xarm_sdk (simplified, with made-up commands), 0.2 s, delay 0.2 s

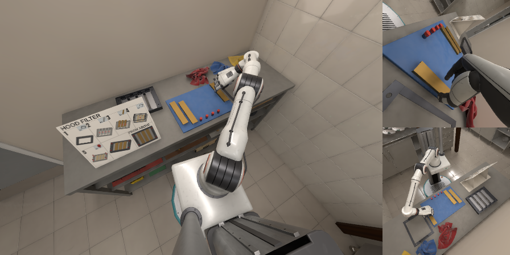R 678 -324 900, 33 8 -94, -19 98 2, 30, tips 21 31 177, 21 102 178, 9 62 105, -14 57 94, -31 56 84. Base. Camera 5 134 1640, 47 -15 -87, -31 -95 0
arm.set_servo_cartesian([677.9, -324.0, 900.4, 178.8, 20.0, -169.6])
arm.set_gripper_position(187)
arm.move_thumb(21.0, 30.7, 176.8)
arm.move_index(21.4, 102.1, 177.9)
arm.move_middle(9.0, 61.7, 105.4)
arm.move_ring(-13.9, 57.0, 93.9)
arm.move_little(-30.6, 55.6, 84.2)
base.move(0.0, 0.0, 0.0)

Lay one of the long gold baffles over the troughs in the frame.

arm.set_servo_cartesian([678.3, -322.5, 882.5, 178.3, 20.2, -170.3])
arm.set_gripper_position(189)
arm.move_thumb(20.8, 30.1, 176.8)
arm.move_index(21.1, 102.4, 177.9)
arm.move_middle(8.9, 61.7, 105.5)
arm.move_ring(-14.0, 57.1, 94.0)
arm.move_little(-30.3, 55.6, 84.3)
